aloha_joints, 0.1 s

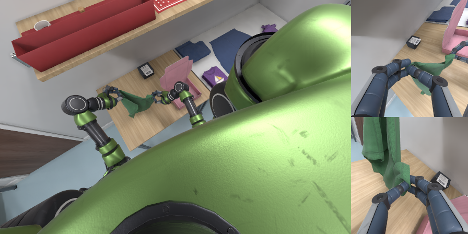R joints 11 -12 106 53 -92 2, 500 -128 1045, 75 47 -45, 65 -65 40, 0, tips 0 -7 146, 12 3 148, -12 0 147. L joints -4 6 121 49 -111 38, 552 52 1210, 66 -46 -59, -74 -55 -39, 0, tips 0 2 140, 12 -5 144, -12 -6 144. Torso joints 823. Base. Camera 76 -30 1800, 26 -18 -95, -56 -83 0
[-0.068, 0.109, 2.103, 0.859, -1.935, 0.665, 0.00, 0.000, 0.002, 0.140, 0.012, -0.005, 0.144, -0.012, -0.006, 0.144, 0.196, -0.214, 1.853, 0.920, -1.604, 0.038, 0.00, 0.000, -0.007, 0.146, 0.012, 0.003, 0.148, -0.012, 0.000, 0.147, 0.823, 0.000, 0.000, 0.000]

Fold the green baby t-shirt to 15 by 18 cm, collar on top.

[-0.052, 0.063, 2.157, 0.798, -1.931, 0.590, 0.00, 0.000, -0.010, 0.133, 0.012, 0.006, 0.138, -0.012, 0.007, 0.138, 0.153, -0.257, 2.001, 0.802, -1.590, 0.080, 0.00, 0.000, 0.019, 0.130, 0.012, -0.020, 0.135, -0.012, -0.019, 0.135, 0.823, 0.000, 0.000, 0.000]
